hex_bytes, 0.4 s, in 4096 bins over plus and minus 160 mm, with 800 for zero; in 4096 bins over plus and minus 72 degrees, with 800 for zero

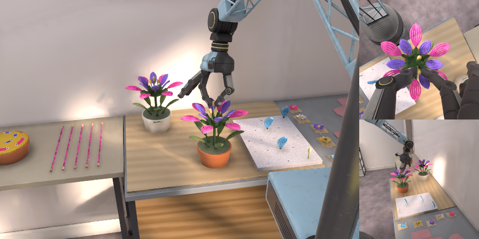R 104 604 1144, -11 96 -25, -92 0 40, 6, tips 0 -16 176, 30 116 164, 0 13 178, -30 116 164. Camera 864, -2 51 86, 100 3 0

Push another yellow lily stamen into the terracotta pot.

7F67FF81C800800800FFF800800800800800800800800800800800800
